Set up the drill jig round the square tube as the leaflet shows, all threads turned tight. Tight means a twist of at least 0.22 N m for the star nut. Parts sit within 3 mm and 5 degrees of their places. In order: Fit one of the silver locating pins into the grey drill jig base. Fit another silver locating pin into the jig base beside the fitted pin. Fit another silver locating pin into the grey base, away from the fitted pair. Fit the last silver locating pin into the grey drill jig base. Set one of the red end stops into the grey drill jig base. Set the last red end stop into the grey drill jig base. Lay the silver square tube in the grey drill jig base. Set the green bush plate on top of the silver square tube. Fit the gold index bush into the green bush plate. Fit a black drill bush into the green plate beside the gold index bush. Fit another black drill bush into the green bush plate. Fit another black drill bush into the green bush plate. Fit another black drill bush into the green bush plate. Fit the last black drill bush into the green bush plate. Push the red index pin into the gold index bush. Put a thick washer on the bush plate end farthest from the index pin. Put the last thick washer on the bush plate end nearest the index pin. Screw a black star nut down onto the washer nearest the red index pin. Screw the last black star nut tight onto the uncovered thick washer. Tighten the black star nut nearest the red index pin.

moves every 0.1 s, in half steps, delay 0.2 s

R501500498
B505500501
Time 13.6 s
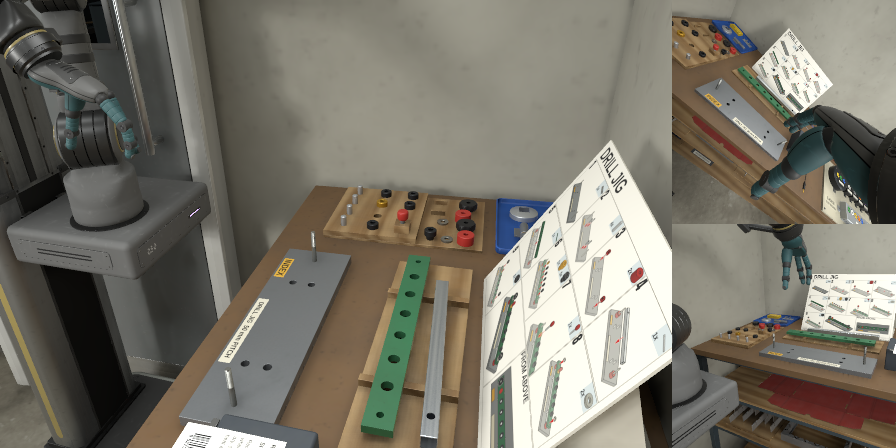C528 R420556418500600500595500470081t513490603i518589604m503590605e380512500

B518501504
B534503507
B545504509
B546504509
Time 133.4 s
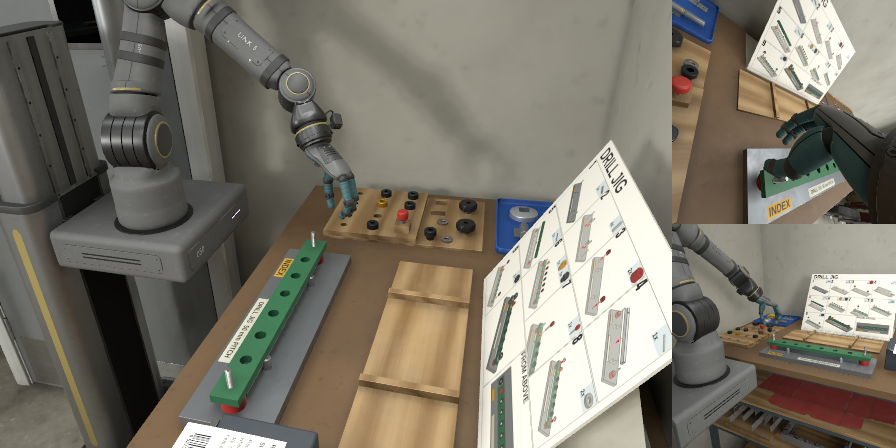C528 R499604462498600497559499419032t513517604i520562605m505562605e419516504

R543506587504450498500
R543506585504450498500
R541508586503450500500
R544508586503448500500
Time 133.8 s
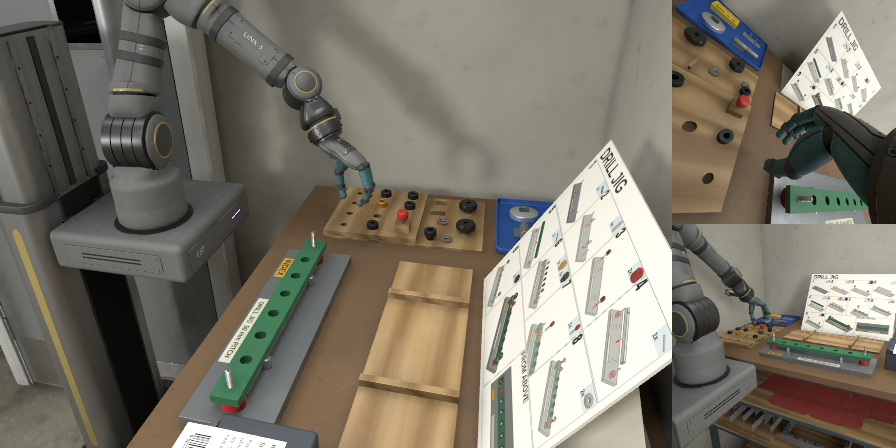C528 R506605476499600497578499438032t513517604i520562605m505562605e419515503

R544510586503448500500
R543510585504448498500
R543512585504450498500
R541516583503450500500
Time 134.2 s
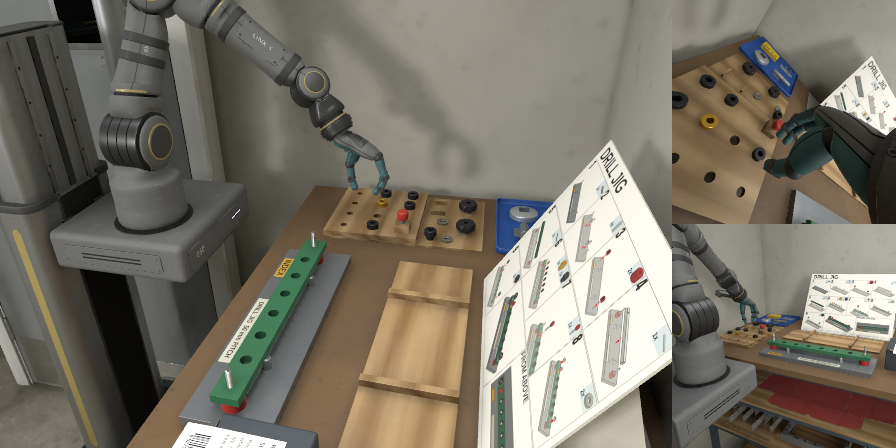C528 R512607490499600498592500462032t513517604i520562605m505562605e423515501

R541522581503452500500
R531536560503456500500
R522546540503464500500
R510546520503476500500
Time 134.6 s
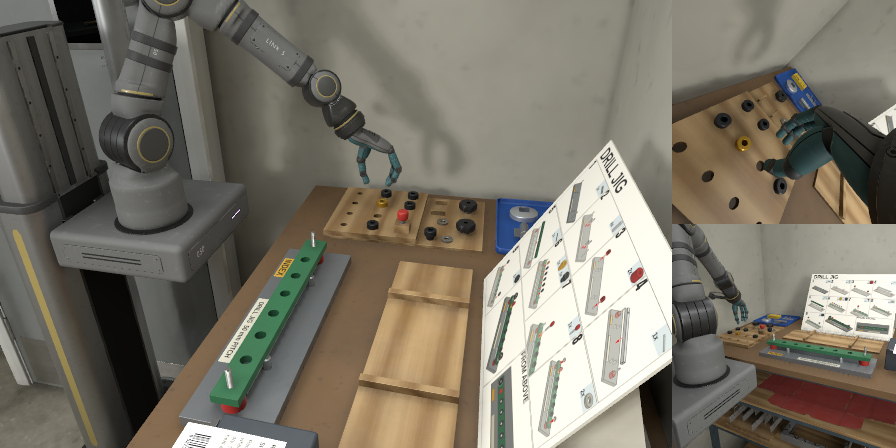C528 R519609503500600499599500488032t513517604i520562605m505562605e429517499

R504538508
R500524503
hold
hold
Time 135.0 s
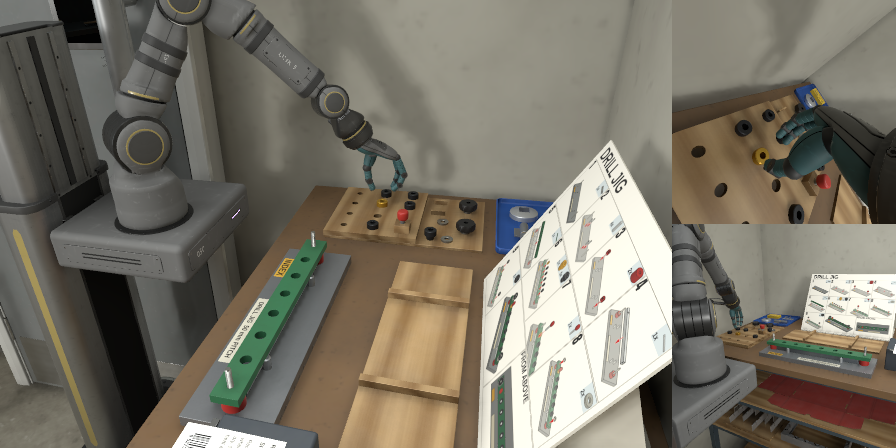C528 R521616508500600500600500504033t513517604i520562605m505562605e436519497

hold
hold
R498510499
R498520499
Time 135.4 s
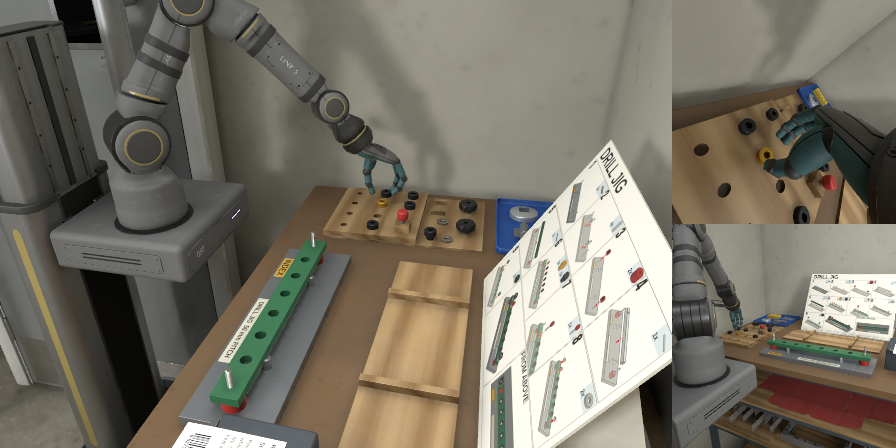C528 R521618508500600500600500505033t513517604i520562605m505562605e437520497

R498528499
R500530497
R500526497
R500520497
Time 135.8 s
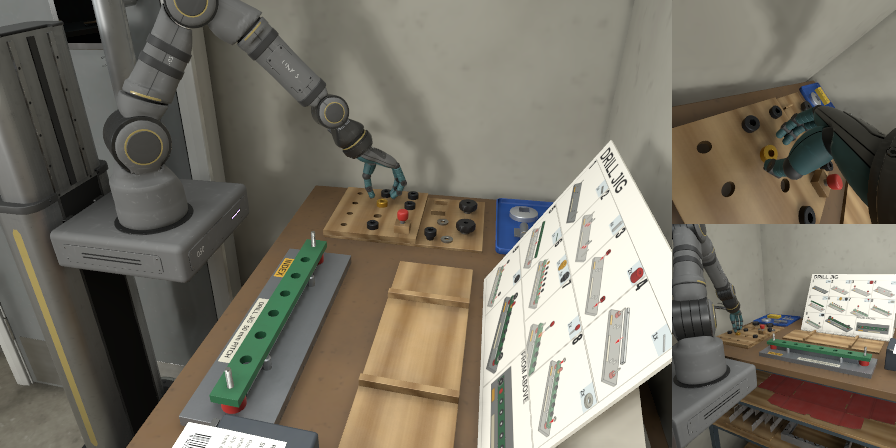C528 R521621509500600500600500505033t513517604i520562605m505562605e438520497

R500512497
hold
hold
hold
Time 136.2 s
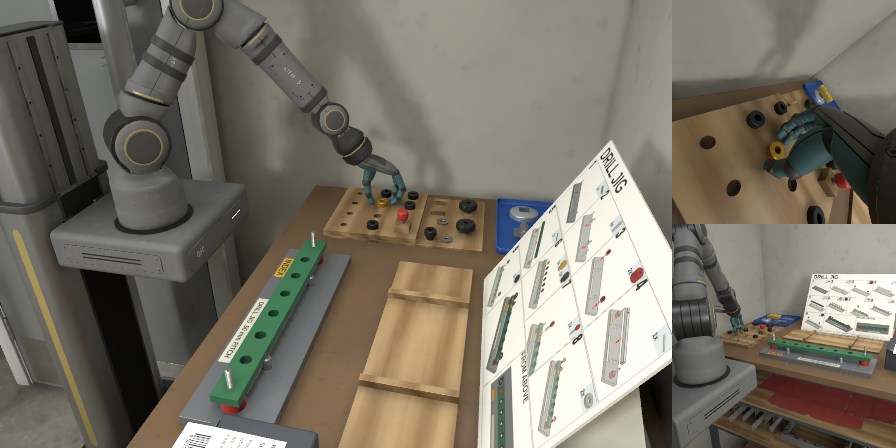C528 R521624508500600500600500505033t513517604i520562605m505562605e440522498

hold
Rt500505500i500496500m500495500
hold
Rt500505500i500496500m500495500
Rt500504500i500496500m500495500
Rt500504500i500496500m500495500
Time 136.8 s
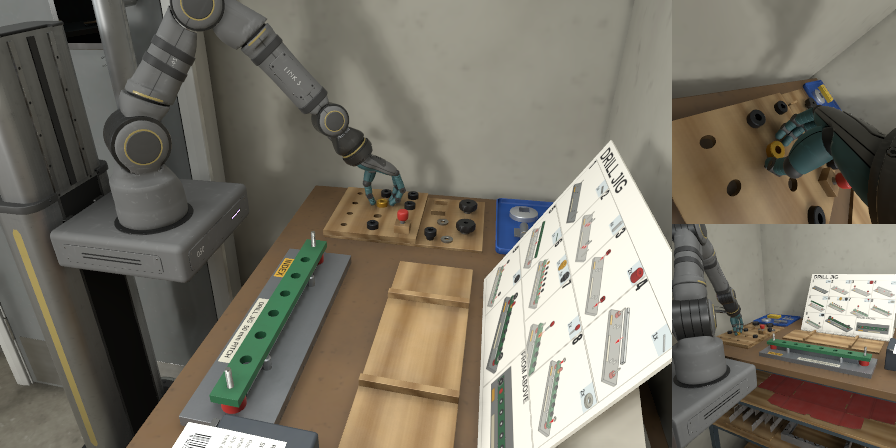C528 R521624508500600500600500505026t513520604i520559605m505558605e440522498

Rt500504500i500496500m500495500
Rt500499500i500496500m501500500
Rt500501499i500501500m500498499
Rt500508498i500498499m500496498
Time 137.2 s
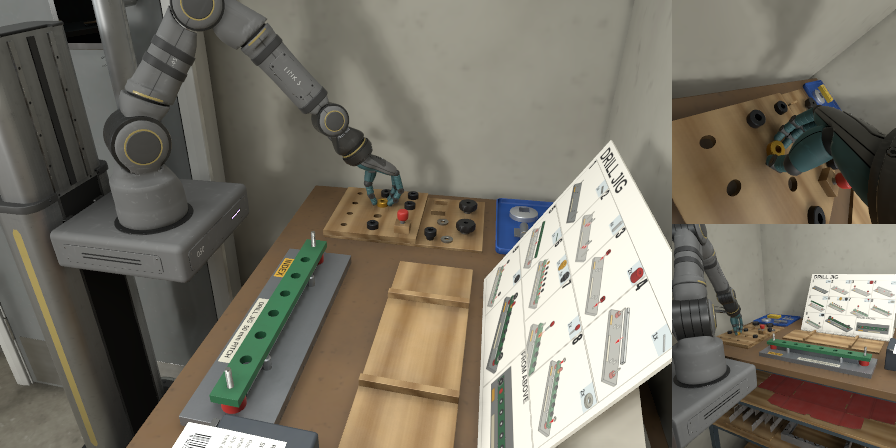C528 R521624508500600500600500505019t513523605i520555605m505554606e440522498

Rt501515496i499496498m500493497
Rt501518495i499493498m500492497
Rt501516495m500491497
R501490498
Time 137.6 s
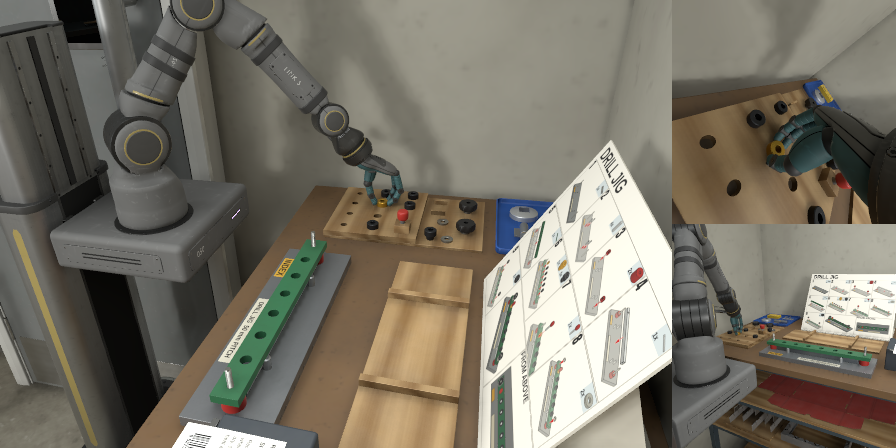C528 R521624508500600500600500505018t513524604i520554605m505554605e440522498

R501472498t501512497i499495499m499492497
R493450487500498500500t500510497i499496499m499493497
R480430467500496500500
R464424439500494500500
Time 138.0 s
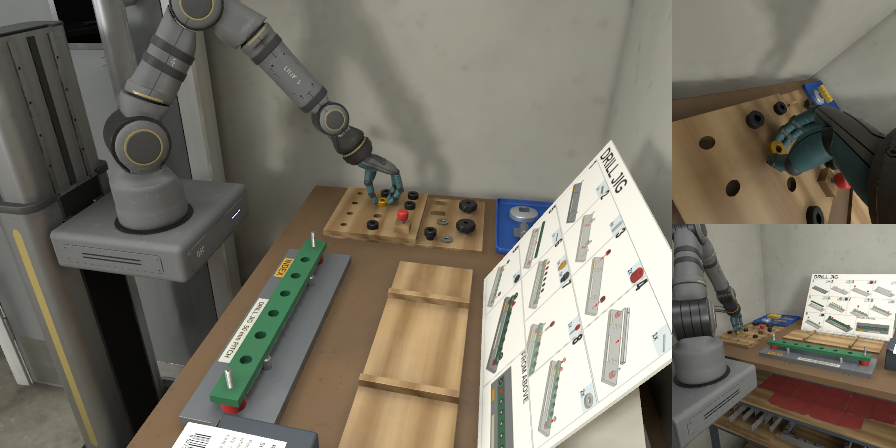C528 R521623508500600500600500505017t513524604i520554605m506554606e439521498

R450430412500492500500
R440440392500492500500t501511497
R431452377499492502500t501513496i499494498m500492497
R426460371497492500500t501515496
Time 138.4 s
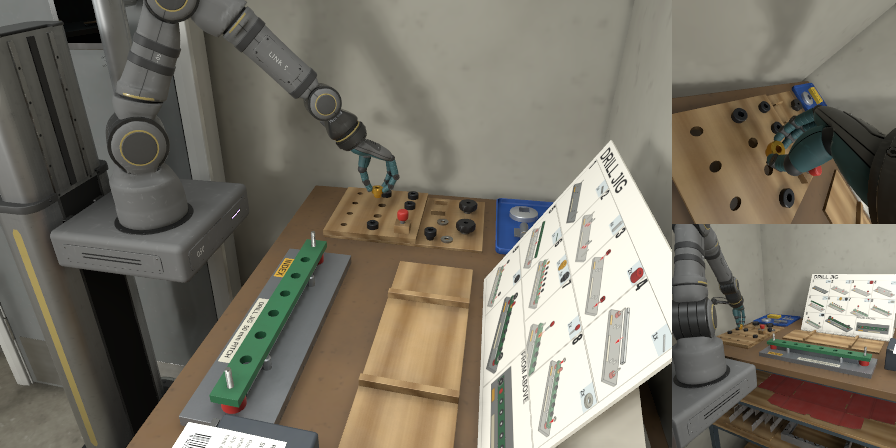C528 R517612501500600500600500507017t513524604i520554605m505554605e431516489

R424466366497490500500m500491496
R424468366498490499500t501515495
R426470368501490498500
R426472368501490498500
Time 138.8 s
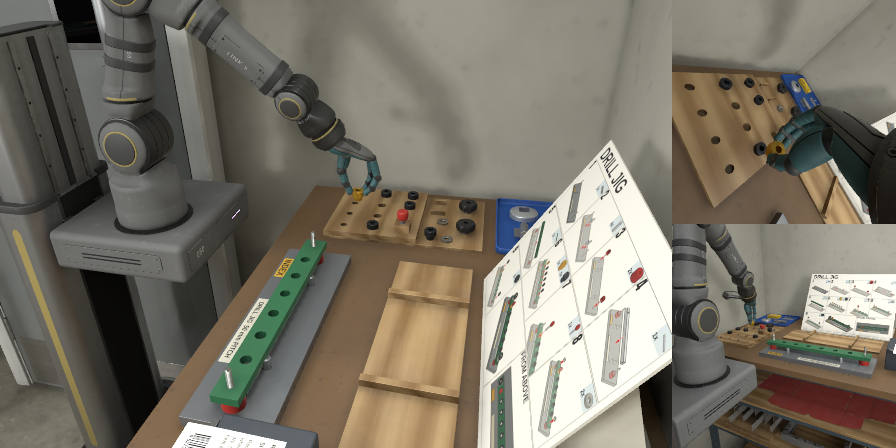C528 R506605482499600500599501511017t513524604i520553605m506554605e418512481

R424476366500490500500
R426484368500490500500
R428502375500492500500
R441524397500492500500
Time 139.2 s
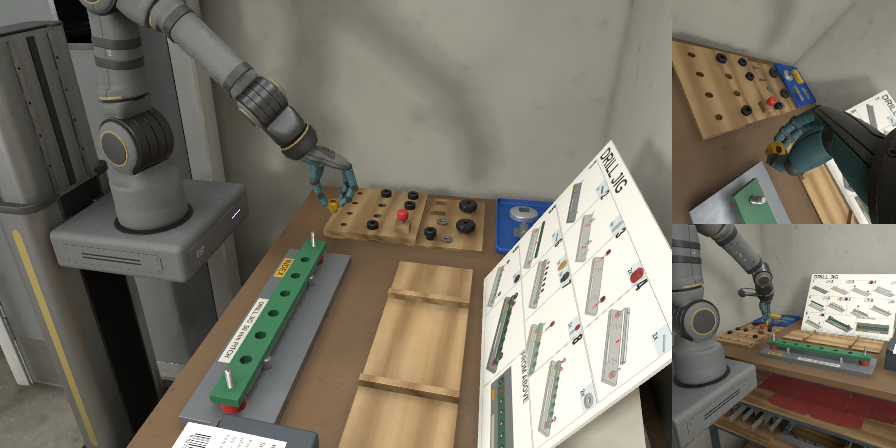C528 R494601461500600500599500516017t513524604i520553605m506554605e410511481

R462548432
R480560464499496502500
R491556485
R497542495t500510497i500496499m499494497
